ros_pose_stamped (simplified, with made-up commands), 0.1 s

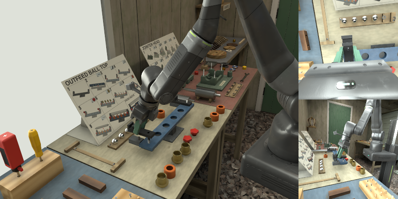R 513 254 114, 33 8 -94, 23 -97 0, 29. Base. Camera -100 785 633, 65 -62 -44, -71 -70 -4
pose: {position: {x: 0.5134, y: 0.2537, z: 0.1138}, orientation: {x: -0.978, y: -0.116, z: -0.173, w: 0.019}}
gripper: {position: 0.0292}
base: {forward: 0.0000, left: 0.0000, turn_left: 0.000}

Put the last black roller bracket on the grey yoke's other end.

pose: {position: {x: 0.5137, y: 0.2534, z: 0.1140}, orientation: {x: -0.978, y: -0.116, z: -0.173, w: 0.019}}
gripper: {position: 0.0193}
